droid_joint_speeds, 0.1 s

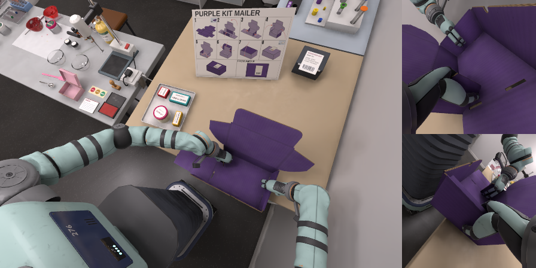R joints 47 53 -55 65 133 -84 -69, 477 -300 835, 1 -5 -100, -16 99 -6, 5, tips 14 38 101, 18 55 103, 3 55 104. L joints 51 12 -59 72 66 -58 10, 459 -87 815, 0 0 -100, -42 91 0, 0, tips 16 -30 104, 19 -41 105, 3 -40 105. Torso joints 306. Base. Camera 346 -177 1623, 17 29 -94, 62 -77 -13

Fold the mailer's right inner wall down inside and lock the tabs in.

[-0.01, 0.03, 0.01, 0.04, 0.00, 0.00, 0.01, 1.00, 0.000, 0.000, 0.000, 0.000, -0.017, -0.008, 0.008, -0.007, -0.013, 0.00, 0.00, 0.00, 0.00, 0.00, 0.00, 0.00, 1.00, 0.000, 0.000, 0.000, 0.000, 0.000, 0.000, 0.000, 0.000, 0.000, 0.000, 0.000, 0.000, 0.00]
